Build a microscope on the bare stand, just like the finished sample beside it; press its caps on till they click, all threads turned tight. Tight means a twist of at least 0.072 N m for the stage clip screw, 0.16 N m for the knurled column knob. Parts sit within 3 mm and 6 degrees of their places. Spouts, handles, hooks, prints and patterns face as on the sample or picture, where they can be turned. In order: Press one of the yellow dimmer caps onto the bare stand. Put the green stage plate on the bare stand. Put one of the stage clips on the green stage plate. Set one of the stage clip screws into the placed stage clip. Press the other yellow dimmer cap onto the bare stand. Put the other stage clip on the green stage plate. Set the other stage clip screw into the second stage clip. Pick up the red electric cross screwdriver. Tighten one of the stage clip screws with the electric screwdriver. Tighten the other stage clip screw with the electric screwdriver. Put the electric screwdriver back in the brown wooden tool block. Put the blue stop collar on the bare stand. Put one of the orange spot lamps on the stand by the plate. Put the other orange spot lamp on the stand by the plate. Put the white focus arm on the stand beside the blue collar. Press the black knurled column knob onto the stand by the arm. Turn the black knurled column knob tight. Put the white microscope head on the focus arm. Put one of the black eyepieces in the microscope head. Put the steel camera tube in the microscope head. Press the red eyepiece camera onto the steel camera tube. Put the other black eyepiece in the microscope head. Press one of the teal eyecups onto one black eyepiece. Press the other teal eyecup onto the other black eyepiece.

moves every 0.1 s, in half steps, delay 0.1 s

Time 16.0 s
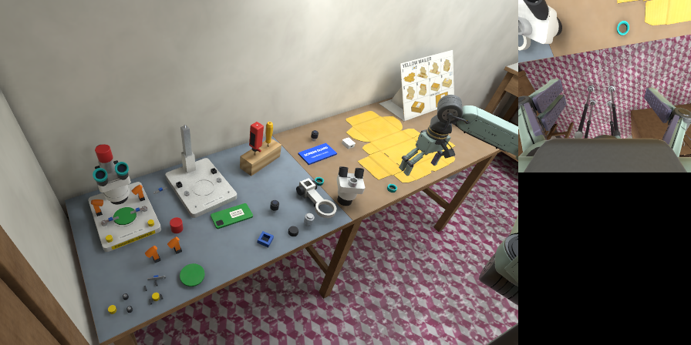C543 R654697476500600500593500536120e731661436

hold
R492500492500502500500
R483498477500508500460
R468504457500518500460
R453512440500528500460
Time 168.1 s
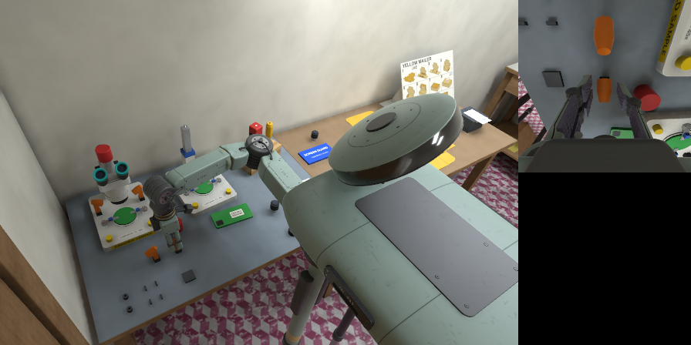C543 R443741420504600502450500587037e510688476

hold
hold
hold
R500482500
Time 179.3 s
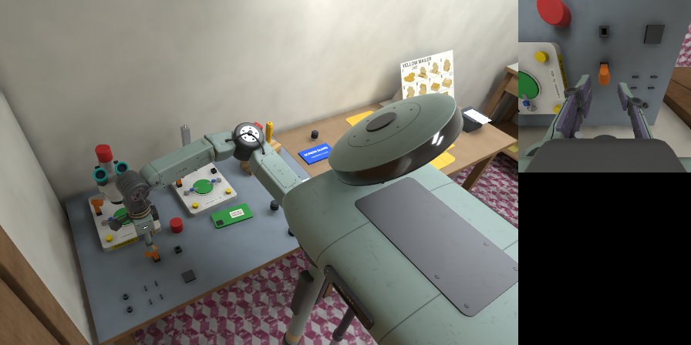C543 R427728410500600500550500413043e500667463

R500512502502498496500
R498524502504498492500
R498540500
R498546500502500496500
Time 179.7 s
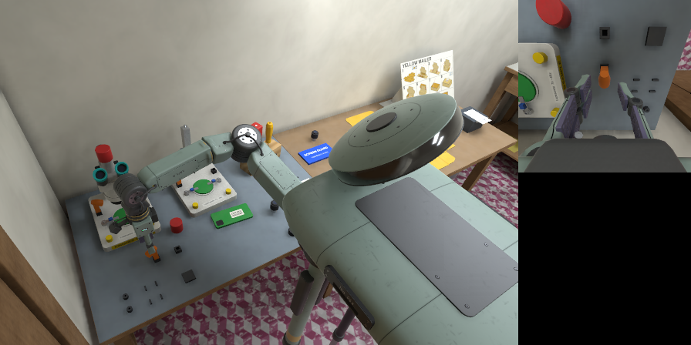C543 R427732410503600502551500414043e499668462

R500544502
R500536502500500500460
R502530500500500500460
R500522500500500500460
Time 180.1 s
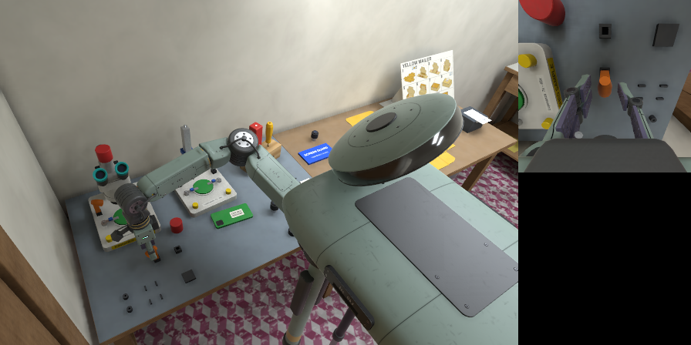C543 R427741410505600502551500414042e497672462

R500512500500500502461
R500506500
hold
hold
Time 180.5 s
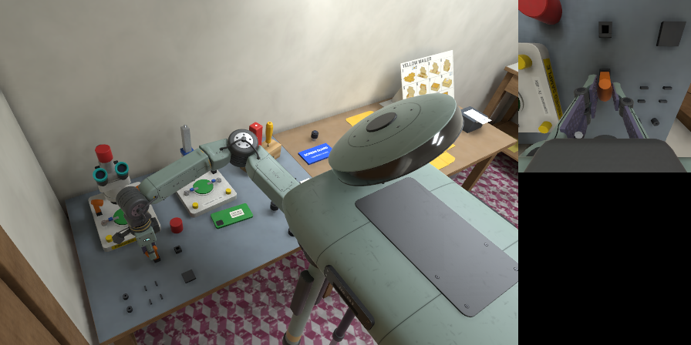C543 R427743410504600502551500414023e497673462

hold
hold
R500484500
R500464502
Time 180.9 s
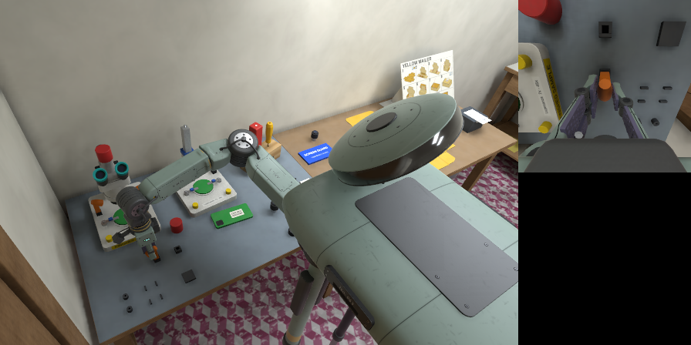C543 R427743410504600502551500414022e497673462

R504444508
R507434520500498500500
R518432547
R527438573
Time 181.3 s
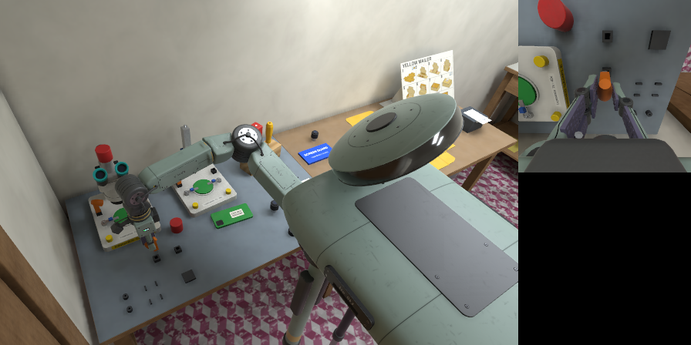C543 R428731413503600502551500414022e499669463

R534452590
R538464596500498500500
R540474598500498500500
R538480598500498502500
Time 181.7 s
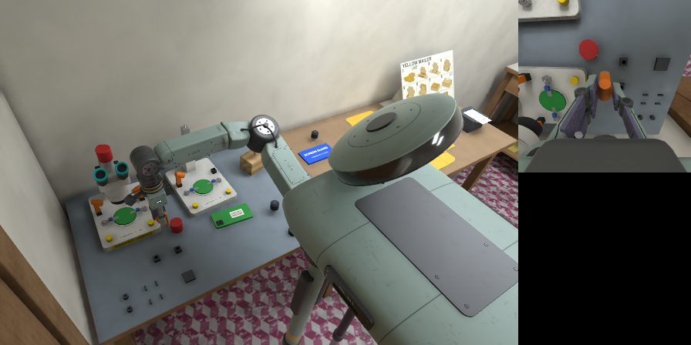C543 R436721434503600502552500415022e515664472

R537484602
R540486600498498500500
R539488604
R539490602500498500500
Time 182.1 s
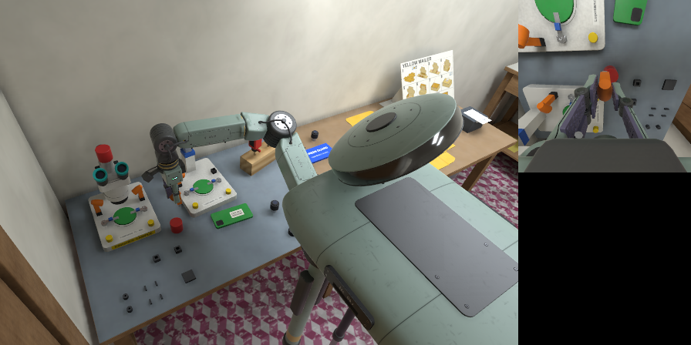C543 R443718453502600501553499415022e526665478

R539492604
R541494604500498502500
R539496602
R539498602
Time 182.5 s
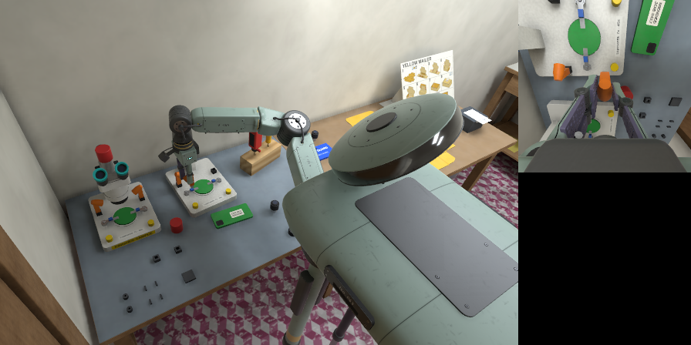C543 R451717474501600500554500416022e538666482

R539502602
R539506602500498502500
R539512602
R540520600
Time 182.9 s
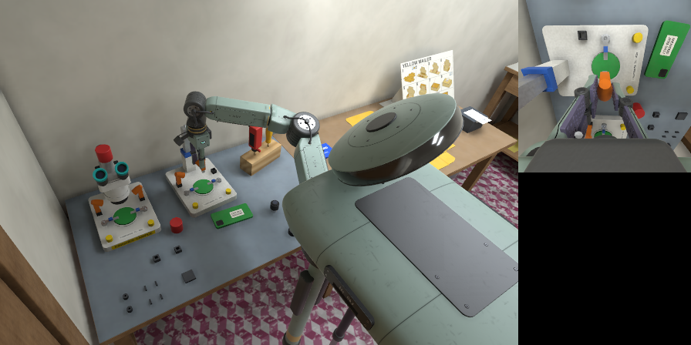C543 R460718498500600499555499416022e548670485

R532536588
R525550569502498500500
R516550541
R507540518
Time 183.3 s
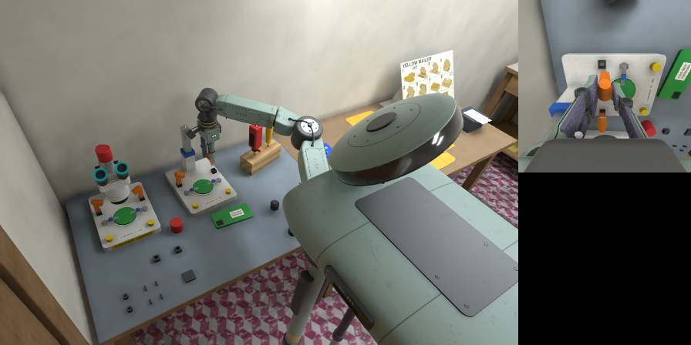C543 R465725512500600499556499417022e551675486

R502524504
hold
hold
hold
R500502500
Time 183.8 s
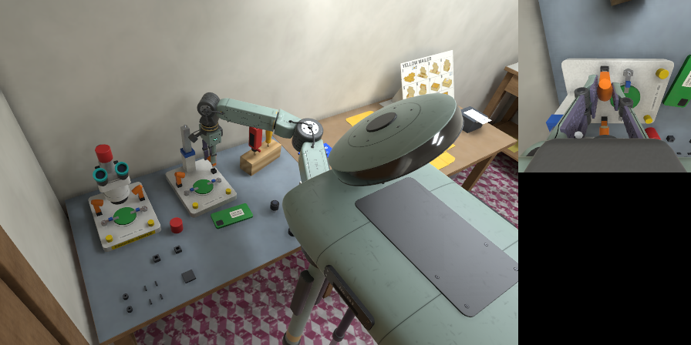C543 R466729513500600500556500417022e552677487

R500506500
R500510500
R498512500
R498512500
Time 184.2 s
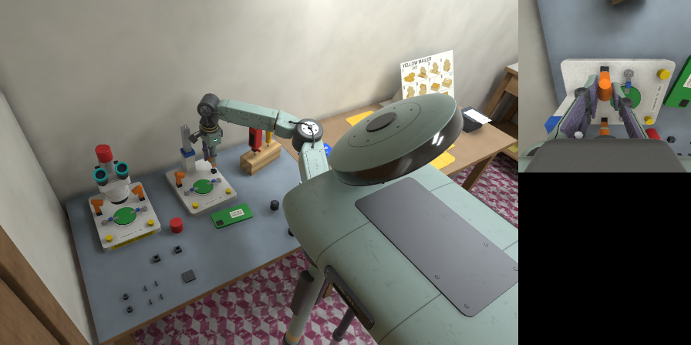C543 R466731513500600500556500417022e552678487

R500512500
R500512500
R500512500
R500512498
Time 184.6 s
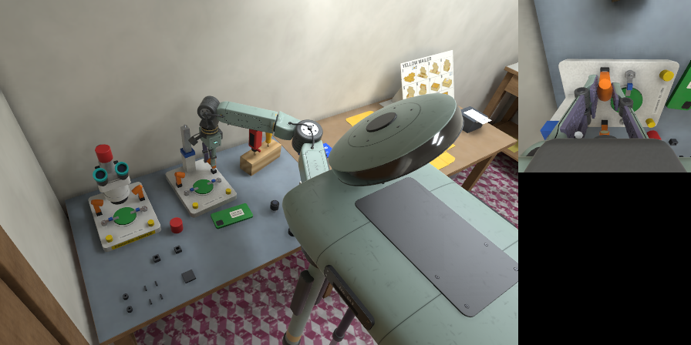C543 R466733513500600500556500417022e552679488

R500514500
R500516500
R500518500
R500520500
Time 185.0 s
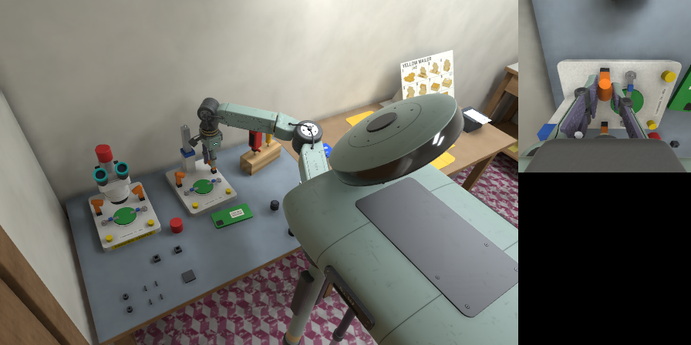C543 R466735513500600500556500417022e552680488

R500520500
R500520500
R500520500
R500526500
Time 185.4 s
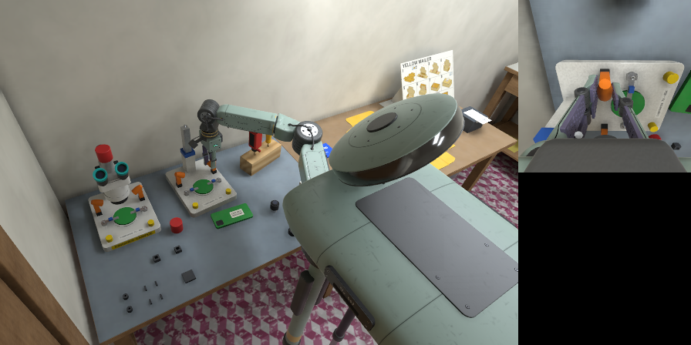C543 R466736513500600500556500417022e552681488

R500532500498500500500
R500502502500500500500
R500500502
hold
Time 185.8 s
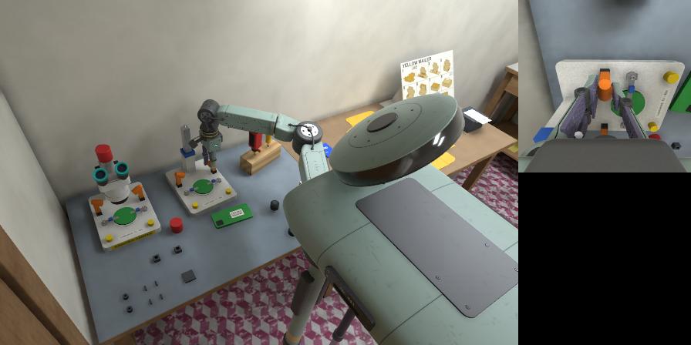C543 R466736513500600500556500417022e552681488

R500500500500500500500
hold
hold
R500498500500500500513
hold
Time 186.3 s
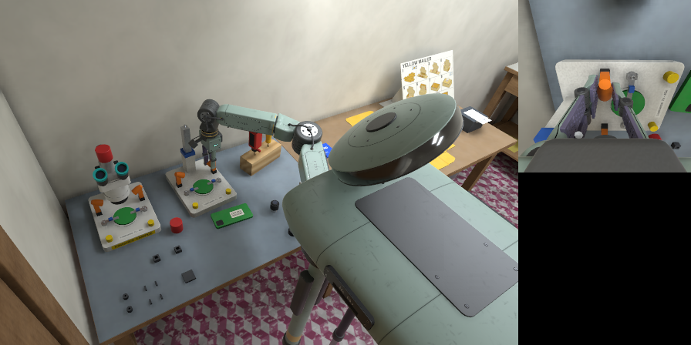C543 R466736513500600500556500417022e552681488

hold
hold
hold
hold
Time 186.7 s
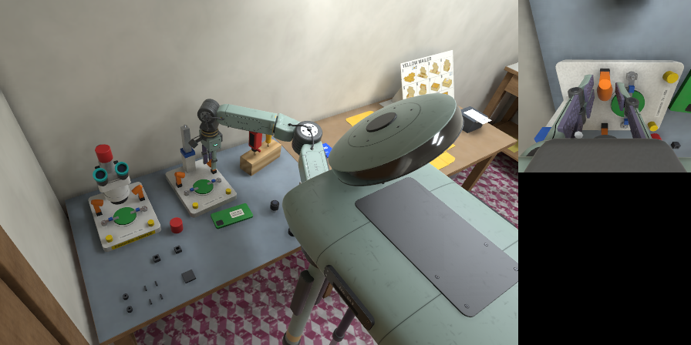C543 R466736513500600500556500417035e552680488

R500480500
R500458500
R502438500
R506434498500496500521
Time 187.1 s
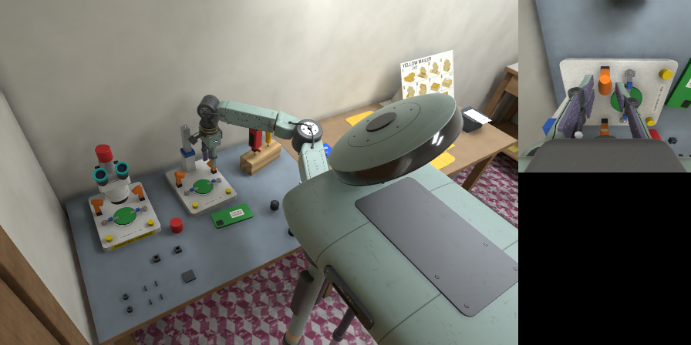C543 R466731513500600500556500417035e552678487

R526432491500484500500
R553436486500470500500
R579448480500462500500
R591466476498460500500
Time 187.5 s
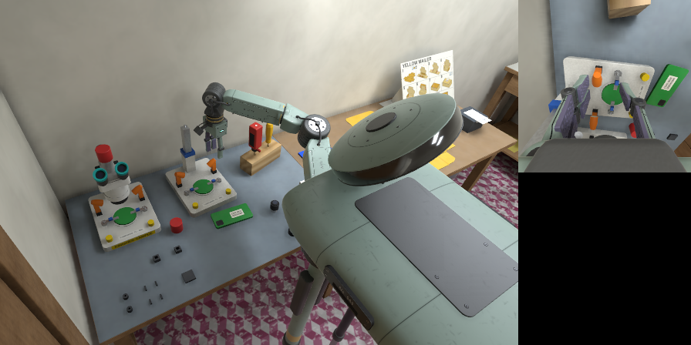C543 R473717511499600500567501426054e557672486

R595484474498462498500
R599490474498462498500
R599494474500460500500
R601498473500460500500
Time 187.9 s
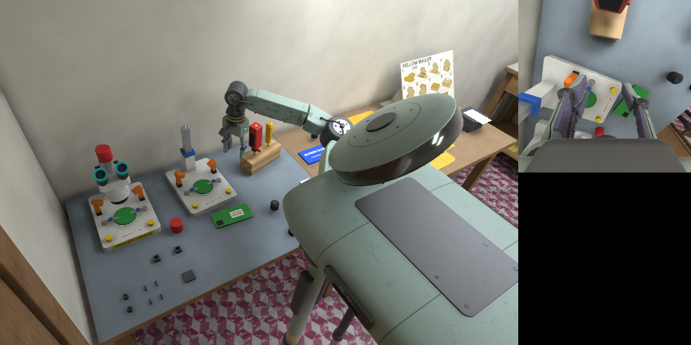C543 R493713506499600500585500447056e575671483

R599502472498460498500e596492462
R597504474498462498500e590490456
R599506474498462498500e590506456
R599508472498462500500e588506448
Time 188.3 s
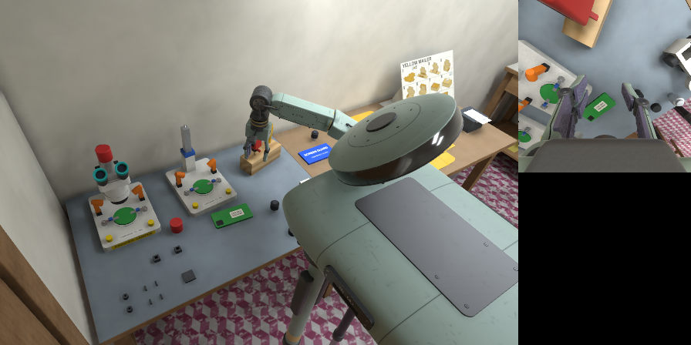C543 R513713501499600500596501473056e596671476

R599510474498460500500e587498438
R599510472500460498500
R595510474500462498500e577508433
R597514474498462498500e575506425
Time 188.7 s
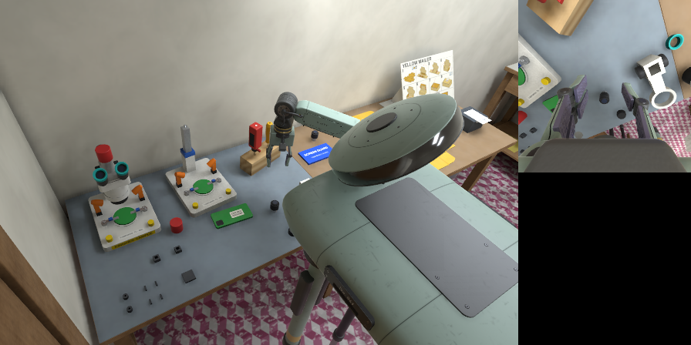C543 R534715495500600501600500501056e614672464

R599516474498462500500e572512421
R597522474500460500500e568508413
R595528476500460500500e560516415
R593534474500460498500
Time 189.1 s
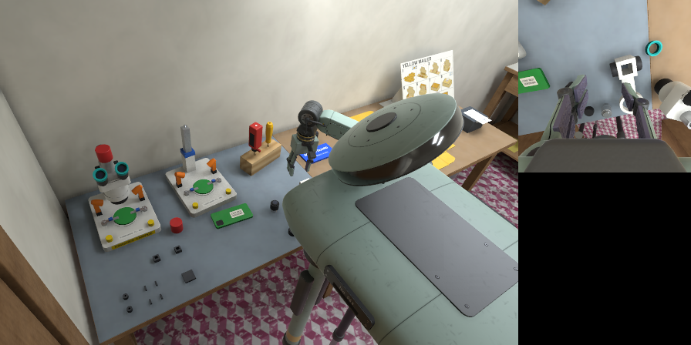C543 R556720489499600500595500532056e633675443

R581546478498464498500
R565556481498470498500
R539556490500482500500
R518544495500494500500
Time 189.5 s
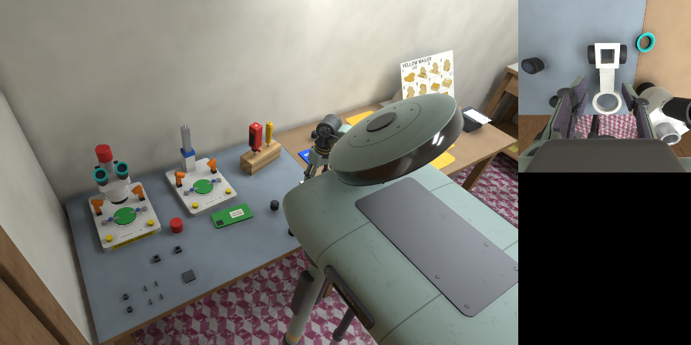C543 R569729486500600500586501550056e639684433

R504524498
hold
hold
hold
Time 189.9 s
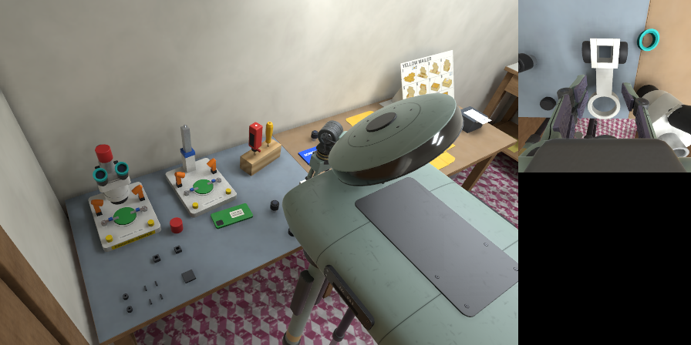C543 R571733485500600500586500551056e641689431

R500514500500502500500
R500528500
R500542500500502500500
R500546500
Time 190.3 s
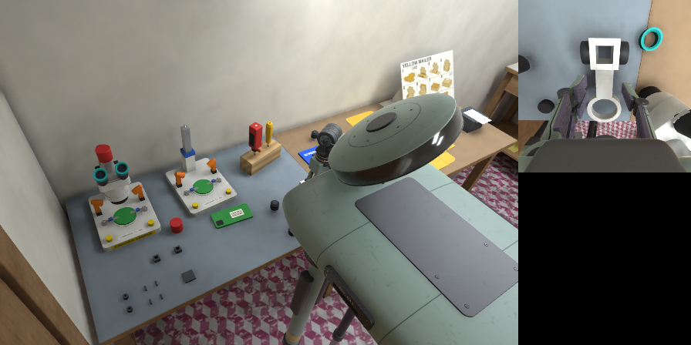C543 R571738485500600500586500550056e641691431

R500544500
R500538500500500500460
R500530500500500500460
R500522500500500500460
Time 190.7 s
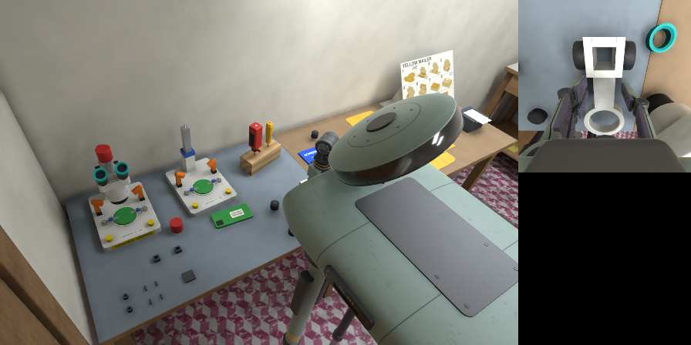C543 R570746485500600500587500550054e642694431

R500512500500500500460
R500504500500500500460
R500500500500500500466
hold
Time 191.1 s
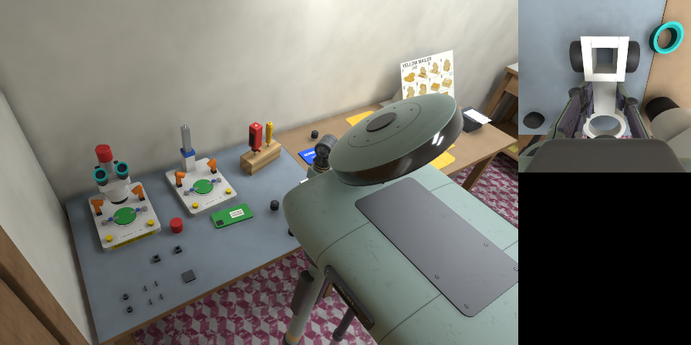C543 R570748485500600500587501550034e642696430

hold
R500482500
R496462502
R478440505
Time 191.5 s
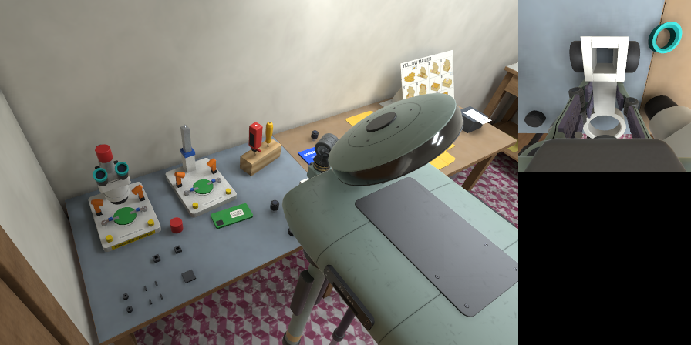C543 R570744485500600499587501550034e641694431

R456428508
R429430513
R411438516502498500500
R399446519
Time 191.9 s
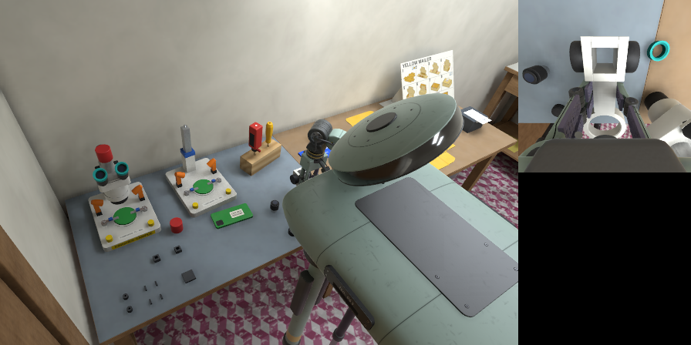C543 R557731488500600500586500550033e634685444

R397450519500498500500
R395452519
R395454519e423454573
R397454519502498502500e419456564
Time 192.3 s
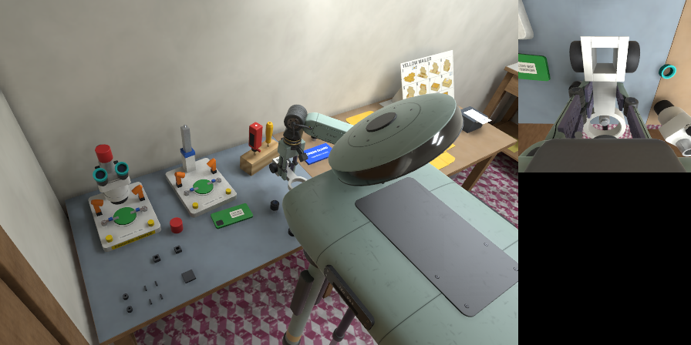C543 R535721492501600499586500551033e618675461

R399454519e415460558
R399452519502498502500e412464552
R401450520e408464546
R401450520500498500500e406466540
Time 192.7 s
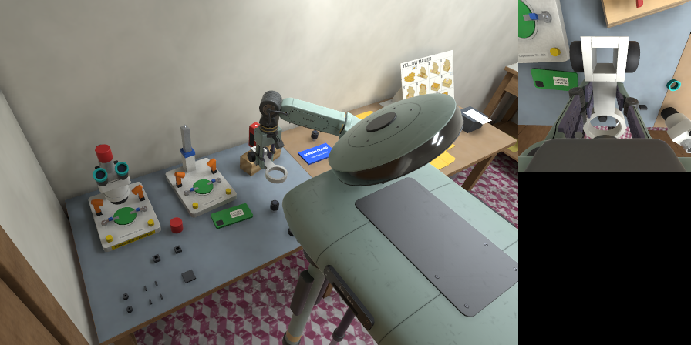C543 R517712495500600500585500552033e604669470

R401448520e402466534
R399446519502498502500e401468528
R399442519502498502500e399470519
R401442520e397472513
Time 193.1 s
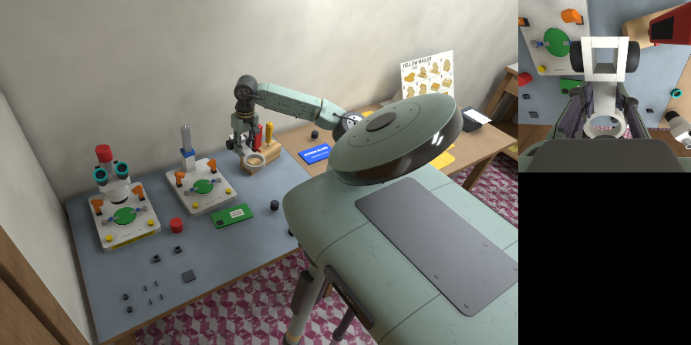C543 R496702499500600499585500553033e584662478

R405444522502498502500e396474507
R407442522
R403440520502498500500
R401440520502498500500
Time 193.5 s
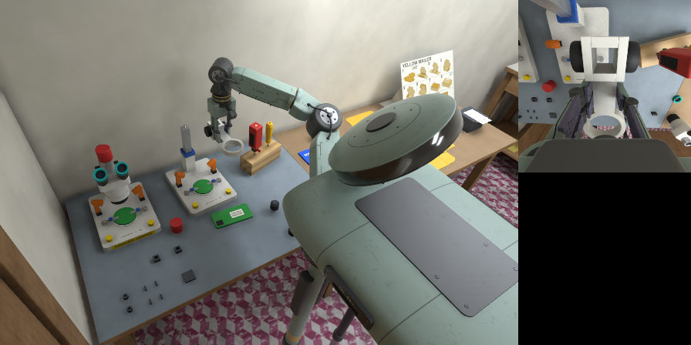C543 R476690503500600499584501554033e561657479

R405444520
R407452520
R409464520
R435494513504498500500
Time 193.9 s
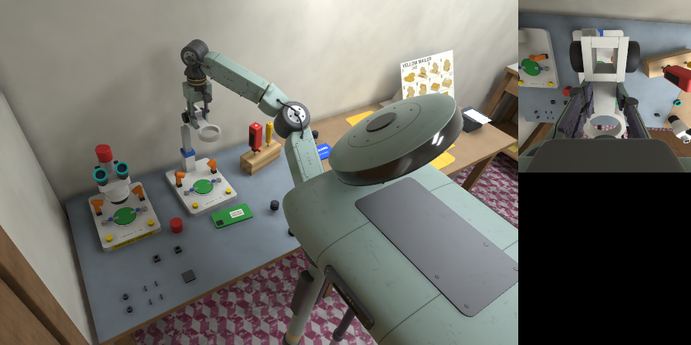C543 R456679507500600498584501555033e535654475

R468518509
R492520506
R500508504500500502500
hold
